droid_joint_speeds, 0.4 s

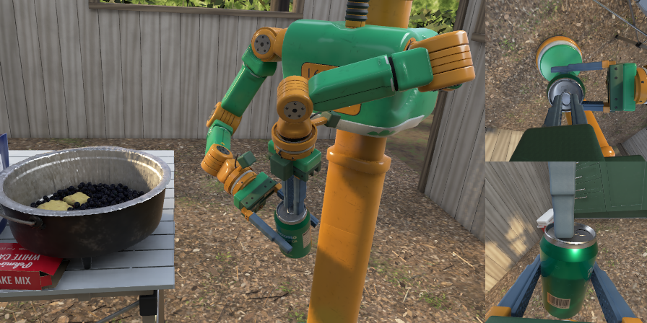R joints 5 31 -37 103 -89 53 -47, 277 41 84, 3 92 -38, 88 -21 -43, 64. L joints 102 17 -115 88 -53 74 -131, 300 35 153, -36 -11 -92, -13 -98 17, 12. Torso joints 736. Camera 925 361 508, -76 -54 -37, -60 80 5

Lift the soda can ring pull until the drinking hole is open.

[0.00, 0.00, 0.00, 0.00, 0.00, 0.00, 0.00, 0.31, 0.01, 0.00, 0.02, -0.04, 0.02, 0.04, -0.02, 1.00, 0.000]
